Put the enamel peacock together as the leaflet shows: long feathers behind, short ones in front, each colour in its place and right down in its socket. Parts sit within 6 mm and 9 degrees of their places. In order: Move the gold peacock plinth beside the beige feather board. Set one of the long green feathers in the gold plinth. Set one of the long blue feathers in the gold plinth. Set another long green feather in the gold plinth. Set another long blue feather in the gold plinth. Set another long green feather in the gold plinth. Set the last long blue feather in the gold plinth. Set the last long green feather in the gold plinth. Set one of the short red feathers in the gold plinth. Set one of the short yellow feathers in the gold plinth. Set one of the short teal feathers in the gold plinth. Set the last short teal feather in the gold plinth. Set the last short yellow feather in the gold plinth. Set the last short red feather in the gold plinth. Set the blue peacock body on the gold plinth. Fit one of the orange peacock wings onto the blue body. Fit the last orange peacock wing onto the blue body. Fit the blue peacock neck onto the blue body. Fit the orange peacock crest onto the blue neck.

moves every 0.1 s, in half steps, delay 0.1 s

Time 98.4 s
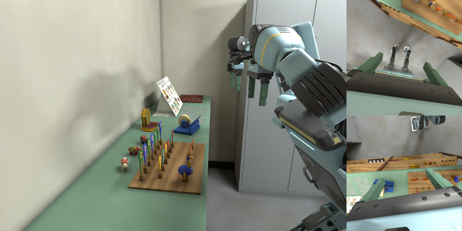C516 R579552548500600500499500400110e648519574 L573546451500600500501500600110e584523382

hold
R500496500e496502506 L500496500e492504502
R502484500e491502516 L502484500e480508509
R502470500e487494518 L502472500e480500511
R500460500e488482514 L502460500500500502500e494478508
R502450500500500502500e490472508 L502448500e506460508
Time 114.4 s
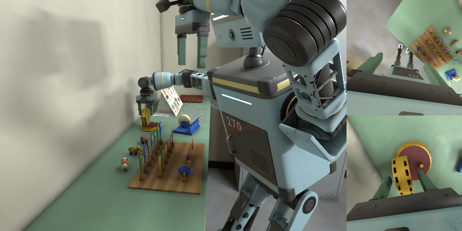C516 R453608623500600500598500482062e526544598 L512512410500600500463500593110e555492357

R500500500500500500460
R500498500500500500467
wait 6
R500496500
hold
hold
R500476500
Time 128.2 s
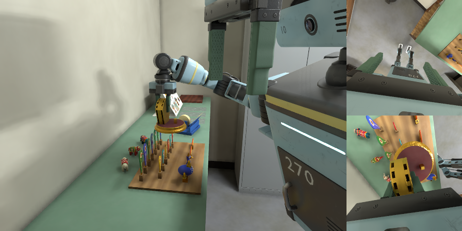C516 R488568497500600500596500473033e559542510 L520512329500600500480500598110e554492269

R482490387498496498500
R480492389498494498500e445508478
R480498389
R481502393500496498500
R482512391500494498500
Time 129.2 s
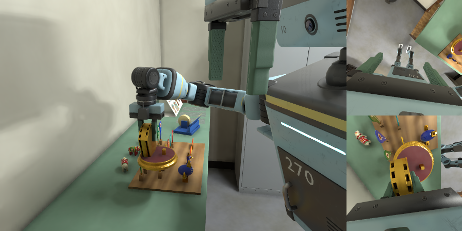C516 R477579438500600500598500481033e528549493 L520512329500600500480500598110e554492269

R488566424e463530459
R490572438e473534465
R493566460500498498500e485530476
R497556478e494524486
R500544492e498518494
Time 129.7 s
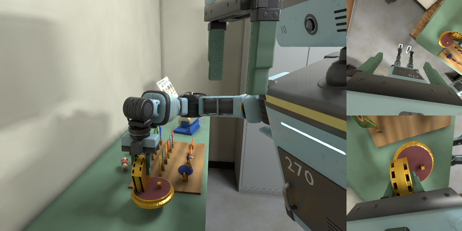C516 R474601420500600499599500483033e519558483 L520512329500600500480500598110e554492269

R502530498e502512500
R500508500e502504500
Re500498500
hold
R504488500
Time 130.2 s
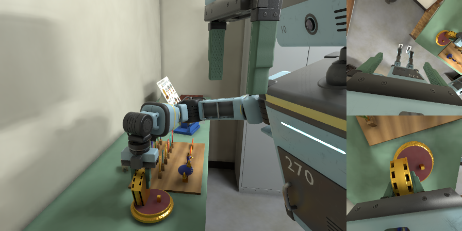C516 R474610418500600500599500483033e519561482 L520512329500600500480500598110e554492269

R502488500
R502492500
R502498498
R502500498
R502498500
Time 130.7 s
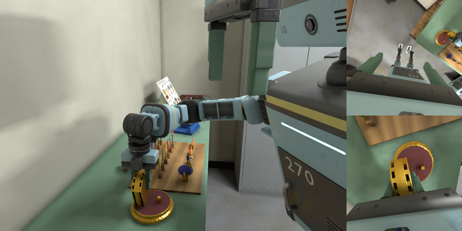C516 R474612418500600500599500483033e519562482 L520512329500600500480500598110e554492269

R504498500
R504500500
R502488500
hold
hold
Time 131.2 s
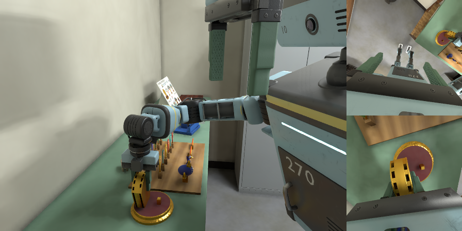C516 R474612418500600499599500484033e520562482 L520512329500600500480500598110e554492269

hold
hold
hold
R502500500500500500527
hold
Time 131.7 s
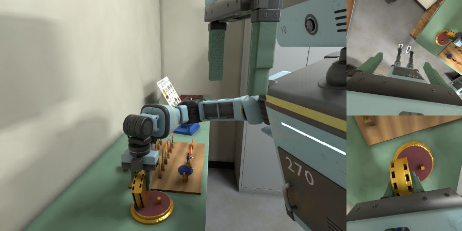C516 R474612419500600499599500484033e520562482 L520512329500600500480500598110e554492269

hold
R502502500
hold
hold
hold
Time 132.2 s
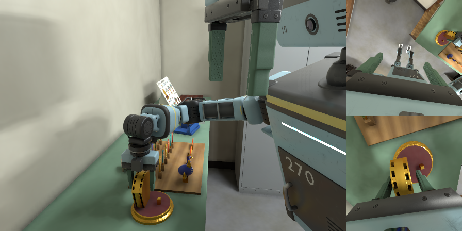C516 R474612418500600499599500483060e520562482 L520512329500600500480500598110e554492269

hold
hold
R498500502
R496502506
hold
hold
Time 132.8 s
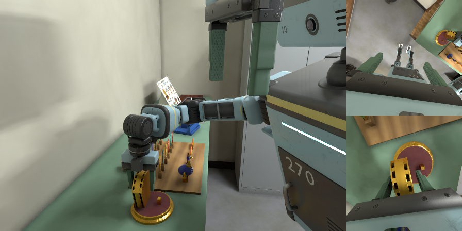C516 R474613419500600499599500484060e520563482 L520512329500600500480500598110e554492269

R500496500
R500480500
R500460500
R500436500
R500418502500500500466
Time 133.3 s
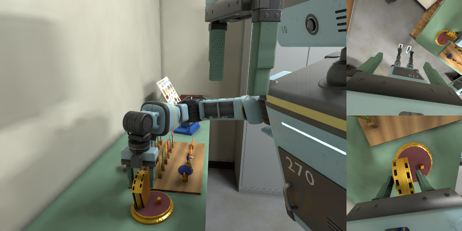C516 R474608419500600499599500483060e519561482 L520512329500600500480500598110e554492269

R497420518494500500500
R491432538488500502500
R486458564482500503500
R485484581478500503500
R481496589476500505500
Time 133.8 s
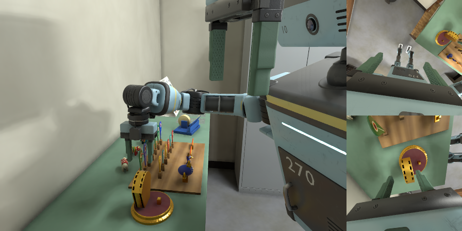C516 R472590427499600491599500484054e523555488 L520512329500600500480500598110e554492269

R481496587476500507500
R481494587476500507500e555484542
R483494581478500505500e545484533
R486496560484500505500
R491498538490500502500
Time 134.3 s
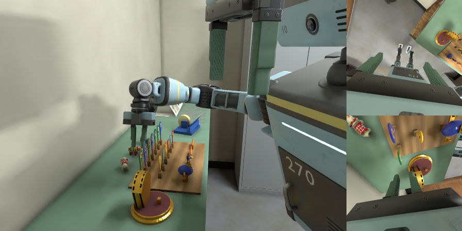C516 R467589451495595469599500484026e539552500 L520512329500600500480500598110e554492269

R497496518
R498500506
R500500500500500500500
hold
R500500500
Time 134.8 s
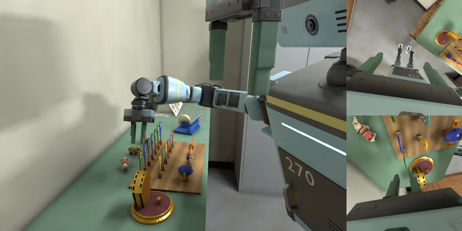C516 R466588456494593465599500484026e541551502 L520512329500600500480500598110e554492269

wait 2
R506520494
R512542490500498500500
R510554492
R504556496500498500500
R500554500
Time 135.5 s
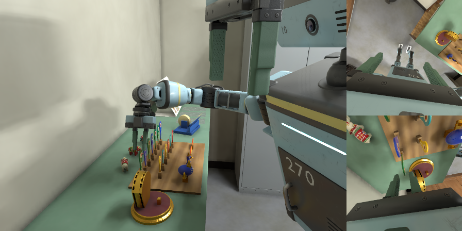C516 R467596455495593465599500485026e542553502 L520512329500600500480500598110e554492269

R498544500
R500526500
hold
hold
R500498500500500500474
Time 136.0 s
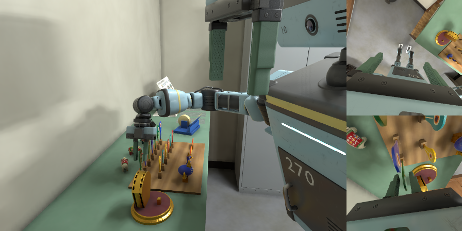C516 R467606455495593465599500486026e543555502 L520512329500600500480500598110e554492269

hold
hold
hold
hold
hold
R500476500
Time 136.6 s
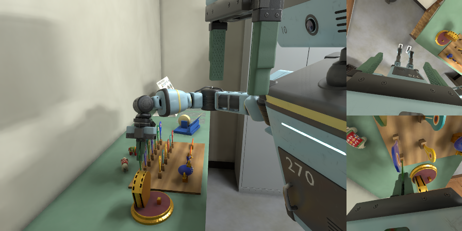C516 R467605455495593465599500486003e543555502 L520512329500600500480500598110e554492269

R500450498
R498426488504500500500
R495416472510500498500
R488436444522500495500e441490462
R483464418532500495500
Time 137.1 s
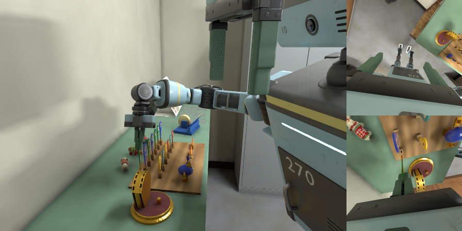C516 R467591452495595468599500485004e539553501 L521512329500600500480500598110e554492269

R479484407538500493500
R479494405540500493500
R481494405538500495500e415472405
R485494404536500495500e425448402
R487494404538500495500e432438390
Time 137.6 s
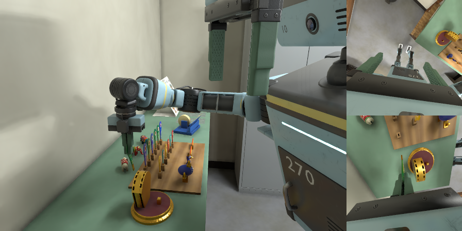C516 R462585427501600502599500485003e516550479 L520512329500600500480500598110e554492269

R493500404538500493500e444438380
R497502402536500495500e456440371
R501508404536500495500e467448361
R507512404538500495500e481456351
R513514406536500495500e495466344
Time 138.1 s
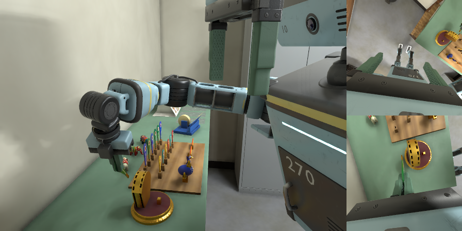C516 R460585401506593537599500485003e501534445 L520512329500600500480500598110e554492269

R519522415534500495500e507488354
R522526435528500495500e514502379
R517528477516500497500e510500444
R510520514506500500500
R505514520
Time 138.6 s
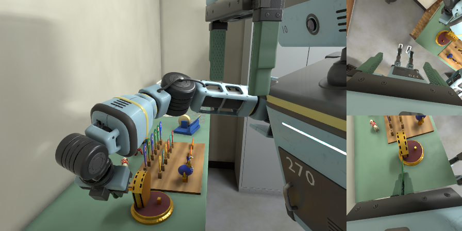C516 R465591383510578562599500484003e502530412 L520512328500600500480500598110e554492269

hold
hold
hold
hold
hold
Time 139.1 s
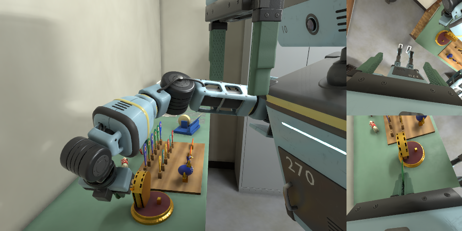C516 R465593385510578562599500484003e502530414 L520512329500600500480500598110e554492269

hold
R500502504502500500500
R500504508
R500506510
R500506510
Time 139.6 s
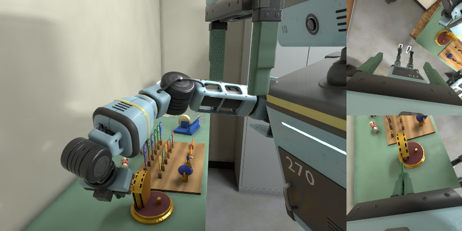C516 R465593386510577562599500484003e502530414 L520512329500600500480500598110e554492269

R502506508
R500504508
R500506508
R500506510500500500500
R502506510
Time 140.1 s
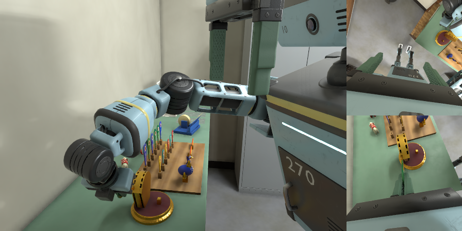C516 R466595389510577563599500484003e501531417 L520512329500600500480500598110e554492269

R502506510
R500504508
R500504508
R500506508
R500506510
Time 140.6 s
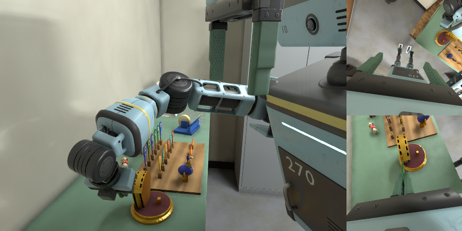C516 R466596391510577563599500484003e501531419 L520512329500600500480500598110e554492269

R502508512
R500500500
hold
hold
hold
